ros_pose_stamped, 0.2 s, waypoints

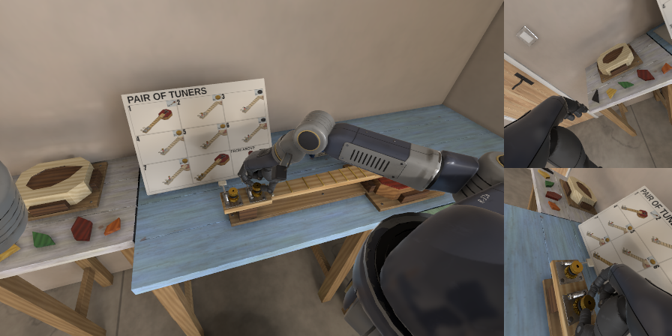R 455 -281 899, 0 0 -100, 87 50 0, 9, tips 18 30 106, 18 63 108, 6 44 64, -10 41 57, -21 40 52. L 423 389 1068, 0 0 -100, -100 0 0, 96, tips 15 12 123, 21 -106 124, 4 -106 125, -13 -107 122, -28 -104 102. Base. Camera 103 -44 1371, 62 -39 -68, -53 -85 0
right_pose: {position: {x: 0.4549, y: -0.2806, z: 0.8993}, orientation: {x: -0.501, y: -0.866, z: 0.002, w: 0.001}}
right_gripper: {position: 0.0085}
right_thumb: {thumb_x: 0.0178, thumb_y: 0.0299, thumb_z: 0.1063}
right_index: {index_x: 0.0176, index_y: 0.0632, index_z: 0.1082}
right_middle: {middle_x: 0.0062, middle_y: 0.0437, middle_z: 0.0645}
right_ring: {ring_x: -0.0101, ring_y: 0.0411, ring_z: 0.0572}
right_little: {little_x: -0.0213, little_y: 0.0402, little_z: 0.0521}
left_pose: {position: {x: 0.4234, y: 0.3891, z: 1.0681}, orientation: {x: 0.707, y: -0.707, z: -0.001, w: 0.000}}
left_gripper: {position: 0.0960}
left_thumb: {thumb_x: 0.0151, thumb_y: 0.0120, thumb_z: 0.1231}
left_index: {index_x: 0.0211, index_y: -0.1057, index_z: 0.1242}
left_middle: {middle_x: 0.0040, middle_y: -0.1062, middle_z: 0.1253}
left_ring: {ring_x: -0.0125, ring_y: -0.1069, ring_z: 0.1216}
left_little: {little_x: -0.0281, little_y: -0.1044, little_z: 0.1022}
base: {forward: 0.0000, left: 0.0000, turn_left: 0.000}

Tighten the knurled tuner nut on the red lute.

right_pose: {position: {x: 0.4536, y: -0.2810, z: 0.8995}, orientation: {x: -0.640, y: -0.768, z: 0.002, w: 0.002}}
right_gripper: {position: 0.0000}
right_thumb: {thumb_x: 0.0179, thumb_y: 0.0349, thumb_z: 0.1038}
right_index: {index_x: 0.0187, index_y: 0.0551, index_z: 0.1047}
right_middle: {middle_x: 0.0061, middle_y: 0.0447, middle_z: 0.0632}
right_ring: {ring_x: -0.0105, ring_y: 0.0414, ring_z: 0.0565}
right_little: {little_x: -0.0208, little_y: 0.0403, little_z: 0.0520}
left_pose: {position: {x: 0.4233, y: 0.3889, z: 1.0679}, orientation: {x: 0.707, y: -0.707, z: -0.002, w: 0.000}}
